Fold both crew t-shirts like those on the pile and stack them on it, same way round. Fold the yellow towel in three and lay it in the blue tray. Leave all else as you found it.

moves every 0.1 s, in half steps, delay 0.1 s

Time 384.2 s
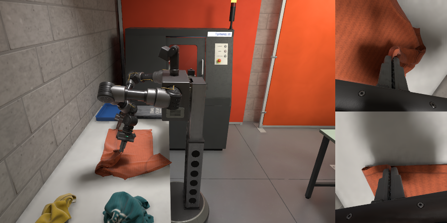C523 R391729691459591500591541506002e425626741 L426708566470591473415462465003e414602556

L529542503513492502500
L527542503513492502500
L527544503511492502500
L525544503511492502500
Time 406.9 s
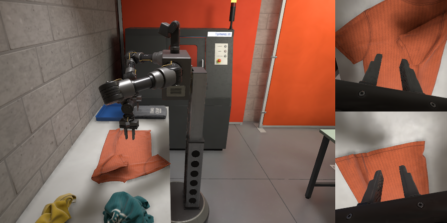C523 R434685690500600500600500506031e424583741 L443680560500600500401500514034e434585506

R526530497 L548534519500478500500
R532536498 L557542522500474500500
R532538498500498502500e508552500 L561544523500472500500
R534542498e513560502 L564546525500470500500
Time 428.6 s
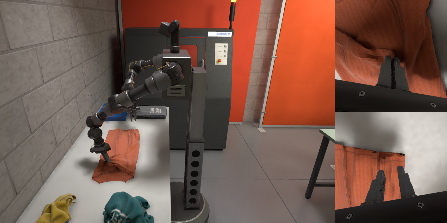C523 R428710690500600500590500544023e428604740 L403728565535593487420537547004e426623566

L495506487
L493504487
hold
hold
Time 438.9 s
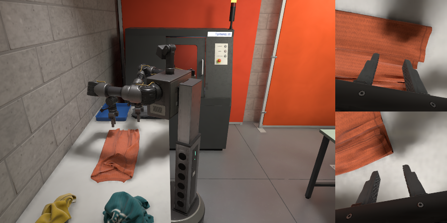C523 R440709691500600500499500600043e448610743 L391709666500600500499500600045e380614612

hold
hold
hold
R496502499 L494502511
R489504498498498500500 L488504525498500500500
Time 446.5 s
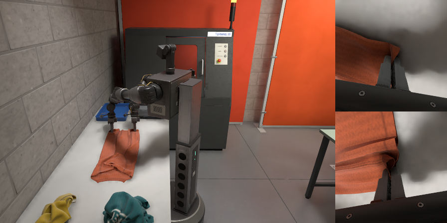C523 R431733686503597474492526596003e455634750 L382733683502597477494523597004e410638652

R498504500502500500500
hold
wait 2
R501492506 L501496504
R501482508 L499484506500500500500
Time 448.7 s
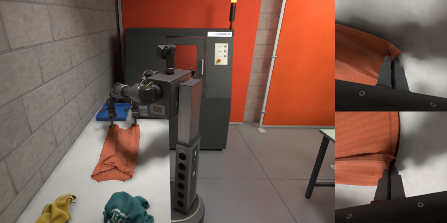C523 R432722691501597477492523597003e457626754 L382722688501597477494523597004e411630655

R506470531512504500500 L497470537510502500500
R507464539514504501500 L496464545514502501500
R508462541514504501500 L497460547514504501500
R508460541514504499500 L497458547516504501500
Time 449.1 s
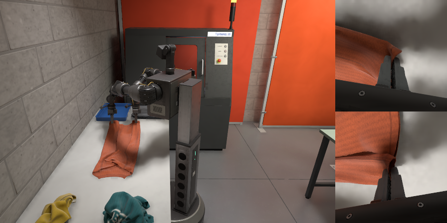C523 R433716697500599484494516599003e457620756 L381716695501599484495516599004e411626656

R508458541516504499500 L497458549516504501500
R506458544516504499500e502450502 L497458547516502501500
R506458544516504501500e502446498 L497456547516502499500
R504456542516504501500e501446496 L498454545516504501500
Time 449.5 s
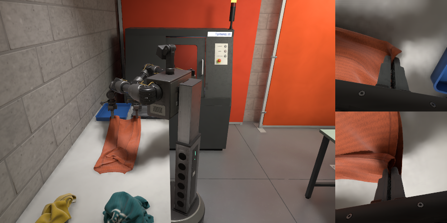C523 R434708705500600494497506600003e458611757 L380708704500600494498506600004e410621656

R504454542518504501500e501448494 L501452547518504501500
R502454542520502500500e498454488 L500454545520502500500
R502454544522500500500 L500454545522500500500
R500452543524500500500 L499452547522500500500
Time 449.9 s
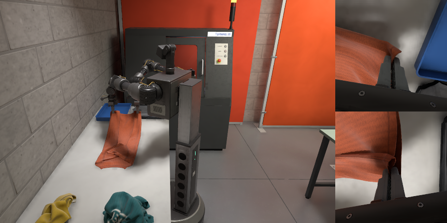C523 R435699713499600506499494600003e459602757 L380699713500600506499494600004e408615655

R502452542524500500500e495436474 L500452545522500500500
R502450542524500500500e496424466 L500450545524500500500
R502448544524500500500e498428466 L502448542524500500500
R500448543524500500500e499432464 L502448542524500500500
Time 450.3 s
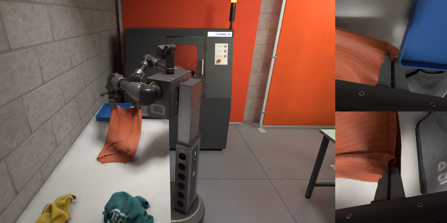C523 R435690722499598521499479598003e458590753 L381690721500598521499479598004e404610651

R500448543524500500500e501432461 L502446542524500500500
R500448543522500500500e503440461 L502448542525500501500
R502446542522502500500e506446466 L502446542525500501500
R501448540522500500500e506448464 L501448540524500500500
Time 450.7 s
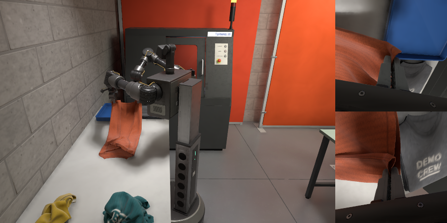C523 R435680730499594535499465594003e459578746 L381680729499594535499465594004e400605647

R501446540524500500500e506442456 L501446540522500500500
R501446538524500500500e507448460 L501446540522500500500
R501446538522500500500e509456464 L501446540522500500500
R503446538522500500500e511454463 L501446538522500500500
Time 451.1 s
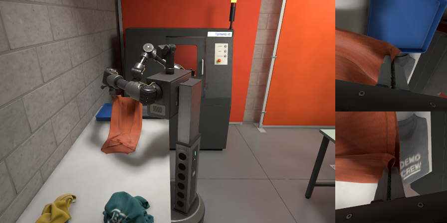C523 R435670737499587549499451587003e460567739 L381670737499587548499452587004e398603644

R501444538523500502500e512450455 L501446538522500500500
R503444536523500502500e512454457 L501444538523500502500
R502444534522500500500e512462465 L500444535523500502500
R502446532520500500500e511470471 L502446532520500500500
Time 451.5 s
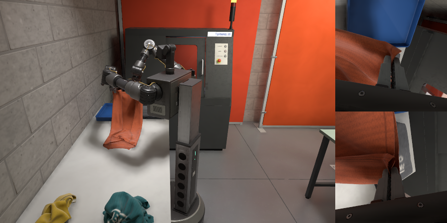C523 R436660745498580560499440580003e463559732 L381660744499580560499440580004e397601642

R500450531520502500500e510470466 L502448530520500500500
R501458526516500501500e509470462 L501458526516500499500
R501470518512500500500e508476466 L501470518512500500500
R502480510e504484479 L502482510
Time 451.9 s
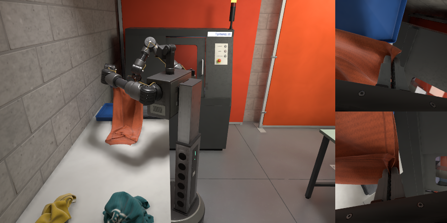C523 R436651750498572569499431572003e465553726 L381651750499572569499431572004e396600640

R501492504504500499500 L501492504504500501500
L500498502
hold
hold
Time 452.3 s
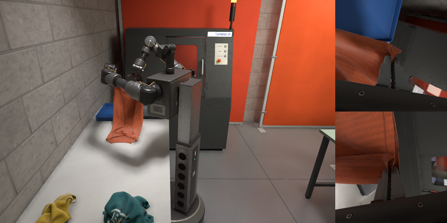C523 R436649751499570571499429570003e465551723 L382649751499571571500429571004e396599640

hold
hold
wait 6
R500502490498500500500 L500502490
R502506477 L498504480498502500500
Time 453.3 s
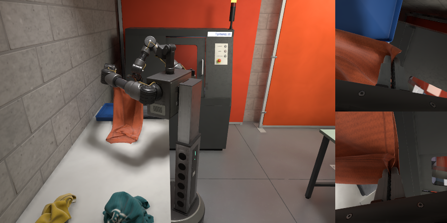C523 R436649751499571571499429571003e465551723 L382649750499571571499429571004e396599640

R501508463496502501500 L497508464496502499500
R501512453496502499500 L498510456494502499500
R502514445494502499500 L496514446494500499500
R503516440492502500500 L498518445492502500500
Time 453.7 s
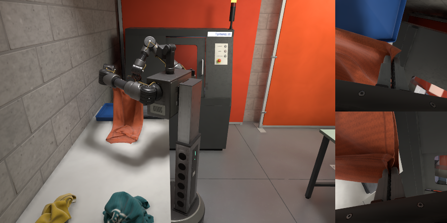C523 R436651746499572569500431572003e464551721 L381651745499572569500431572004e392599635

R503518442492502500500 L498520443492502500500
R501520443492502500500 L500520443492502500500
R501522443492500500500 L500520443492500500500
R501520443492502500500 L500520445492500500500
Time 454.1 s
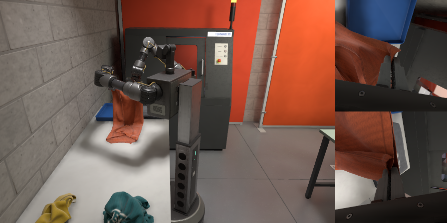C523 R437654734500576565500435576003e461553716 L381654734500576565500435576004e387600627

R503522442492500500500e489508474 L498522445492502500500
R501524443492502500500e487510474 L498524445492502500500
R501526443490500500500e487512476 L498526445492502500500
R502526445490502500500 L500526447492500500500
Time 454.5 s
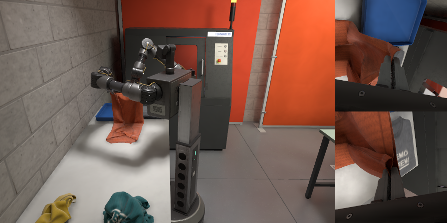C523 R437659724500579561501439579003e458555711 L380659724500579561501439579004e383601620

R502528445490502500500 L500528447490500500500
R502530447490502500500 L500530447490502500500
R502530447490500500500 L500530447490502500500
R502530447490500500500 L498532447490502500500
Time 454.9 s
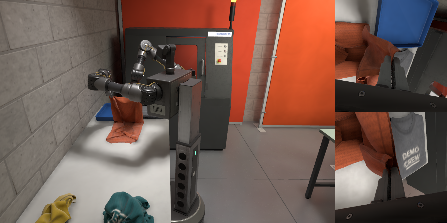C523 R437664713501583556501444583003e455558707 L380664714500583556501444583004e381602613

R502532445490500500500 L501532449490500500500
R500534445490502500500 L501534449490500500500
R500534447490502502500 L501534451490502500500
R501534449490502500500 L501534449490502500500
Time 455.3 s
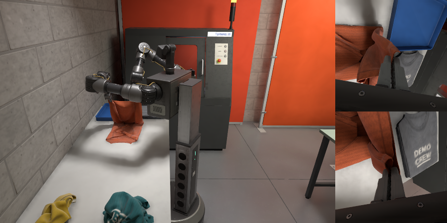C523 R437670703501586551502449586003e452563704 L380670704501586551502449586004e379604607

R501534449490500500500e479534488 L501534451490502500500
R503534451492500500500e477544494 L501534451492500500500
R503536451492500501500 L501536453492500500500
R501536453492500501500 L501538453492500500500
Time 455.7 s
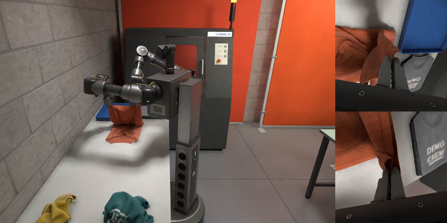C523 R437677693502589546502454589003e448569701 L380677695501589546502454589004e377606602

R500536455494502501500 L502536457492502500500
R500534459494502501500e481540485 L500532459
R502528465e480542493 L502526467496502501500
R501520475496500501500e486536501 L500520476496500501500
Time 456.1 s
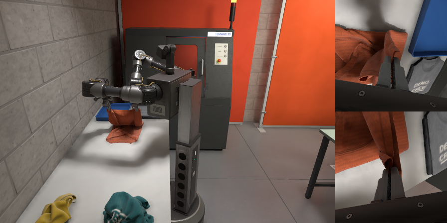C523 R437684684501591542503458591003e444577697 L380684686502591542503458591004e376609597

R501512486e492522501 L502512487
L501506496
hold
hold
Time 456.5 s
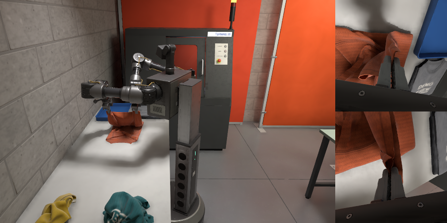C523 R437686681501591541503459591003e442582697 L380686683501591541503459591004e376610595

hold
hold
hold
R500500502 L503498504 B500500501
R501500504 B500500503
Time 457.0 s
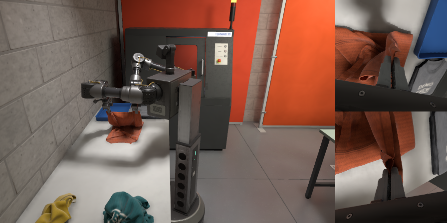C523 R437686681501591541503459591003e442582697 L380686683501591541503459591004e376611595

R503500504 L503498506500502500500 B500500506
R503500504500502500500 L501500506 B500500508
R505500503 L504500509500502500500 B500500510
R505500507500504500500 L505500513500502500500 B500500512
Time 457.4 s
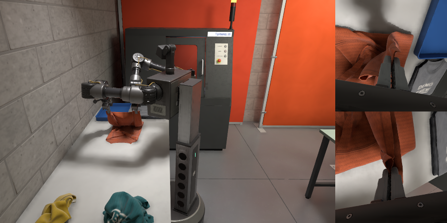C523 R437686680501591541502459591003e441582697 L380686682501591541502459591004e376610594

R508500511498504500500 L507500517500504500500 B500500515
R508500513498506500500 L508500521498506500500e502492522 B500500516
R509498515500506500500 L511500526498506500500e503490528 B500500518
R510498519500506498500 L512498532500506500500 B500500519
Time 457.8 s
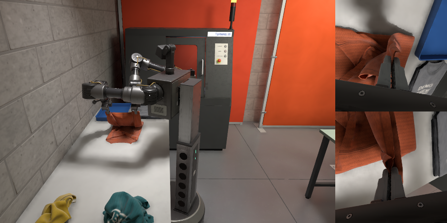C523 R436686679500592540501460592003e439582696 L379686679501591540501460591004e378610591

R512500520500506498500 L513500534500506500500 B500500520
R514500522500508500500 L513498538500508500500 B500500521
R515500524500508500500 L514500542500508500500 B500500523
R515500526500510500500 L514498544500510500500 B500500524
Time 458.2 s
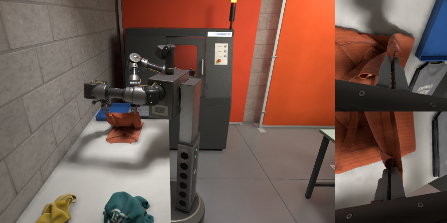C523 R436686678500591540500460591003e435582695 L378686678500592540500460592004e381610590

R517500525500510500500 L516500544500510500500 B500500524
R517500527500510500500 L517500546500510500500 B500500525
R518500529500510500500 L517500548500510500500 B500500525
R518500529500510500500 L518498552500510502500 B500500525
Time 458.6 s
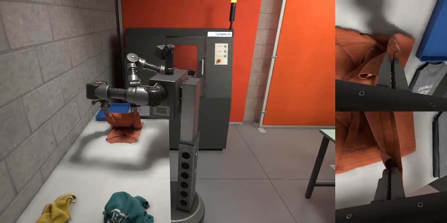C523 R435686677499591540499460591003e430582694 L378687677500591540499460591004e386610589

R518500529500510500500 L520498551500510502500 B500500525
R518498529500510500500 L520498551500510500500 B500500525
R518498529500512500500 L517500550500510500500 B500500524
R518500529500512500500 L517500550500510500500 B500500523
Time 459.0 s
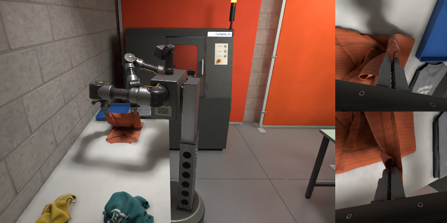C523 R435686677499591540499460591003e425582693 L378686677500591541499459591004e390610589

R518500529500510498500 L517500550500510500500 B500500522
R518500529500510498500e500496524 L517500548500510500500 B500500521
R517500527500510500500 L515500546500510500500 B500500520
R515500526500510500500 L516500544498510500500 B500500519
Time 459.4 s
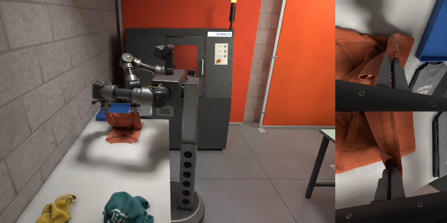C523 R435686678500591540499460591003e421582692 L378686677500591541499459591004e395610591

R514498522500508500500 L516498542498508500500 B500500517
R512498522500508500500 L513498538500508500500 B500500515
R512500522500508500500 L513500536500508500500 B500500513
R512500520500506500500 L510500533500506500500 B500500511
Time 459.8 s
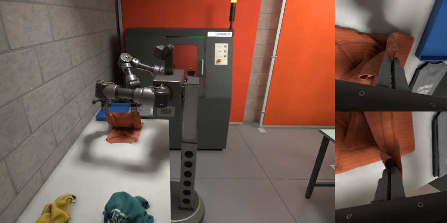C523 R436686678500591540500460591003e418581691 L378686678501591541500459591004e399610593

R511500516500506500500 L511500528500506500500 B500500509
R509500515 L508500523 B500500508
R508500511500504500500 L508500519500504502500 B500500505
R506500509500504500500 L507500515 B500500503
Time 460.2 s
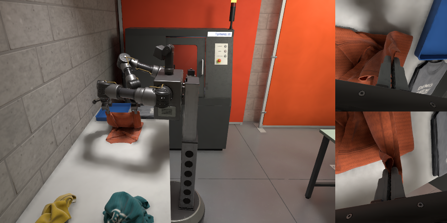C523 R436686680500591541501459591003e416581691 L379686680501591541501459591004e401610596

R505500507 L507498513498504500500
R505500507 L504498511
R503500506500502500500 L502498510
hold
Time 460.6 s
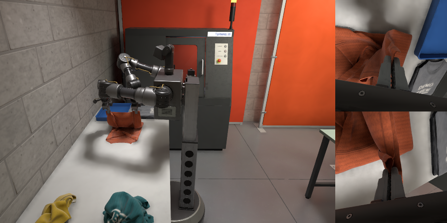C523 R437686681501591541502459591003e415582692 L380686682501592540502460592004e403610598

L502500502500502500500
R502498500
hold
hold
